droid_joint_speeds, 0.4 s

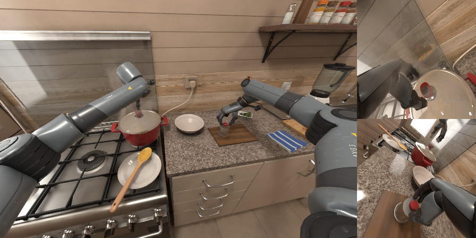R joints 73 78 -74 60 134 -74 -73, 622 -450 100, 1 0 -100, 43 90 1, 35, tips 17 21 123, 26 73 125, 6 72 125, -13 40 66. L joints 84 29 -59 68 44 -82 64, 760 44 226, 12 3 -99, -97 -19 -12, 62, tips 17 -7 124, 27 -86 125, 6 -86 125, -16 -86 121. Torso joints 647. Base. Head -15 34. Camera 136 -24 520, 80 -21 -56, -26 -97 0

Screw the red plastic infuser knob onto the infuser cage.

[-0.01, -0.06, 0.04, -0.10, 0.00, -0.09, -0.10, 0.63, 0.000, 0.000, 0.000, 0.000, 0.000, 0.000, 0.000, 0.000, 0.000, 0.000, 0.000, 0.000, 0.00, -0.01, 0.00, -0.02, 0.00, 0.01, 0.00, 0.35, 0.000, 0.000, 0.000, 0.000, 0.000, 0.000, 0.000, 0.000, 0.000, 0.000, 0.000, 0.000, 0.000, 0.000, 0.000, 0.000, 0.00, 0.00]
